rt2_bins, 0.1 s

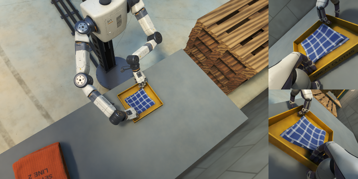R 641 -324 829, 0 0 -100, 18 98 0, 29, tips 15 25 124, 21 69 125, 4 69 126, -13 70 122, -28 72 109. L 497 -105 828, -1 0 -100, -98 18 1, 29, tips 15 -25 125, 21 -69 125, 4 -69 125, -12 -69 122, -27 -72 109. Base. Camera 878 -531 2006, -28 29 -91, 68 73 2

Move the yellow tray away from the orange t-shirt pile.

0 128 128 128 128 128 128 203 128 128 128 128 128 128 128 128 128 128 128 128 128 128 128 128 128 128 128 128 128 203 128 128 128 128 128 128 128 128 128 128 128 128 128 128 128 128 128 128
